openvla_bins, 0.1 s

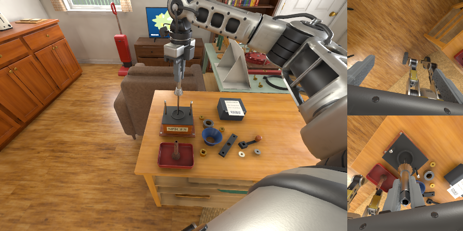R 20 -145 499, 0 70 71, 59 -58 57, 15. L -426 -6 176, 0 70 72, 89 -32 31, 110. Base. Head -27 46. Camera 548, 0 -70 -72

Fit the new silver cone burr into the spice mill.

128 129 130 128 128 128 0 128 128 128 128 128 128 255 128 128 128 128 128
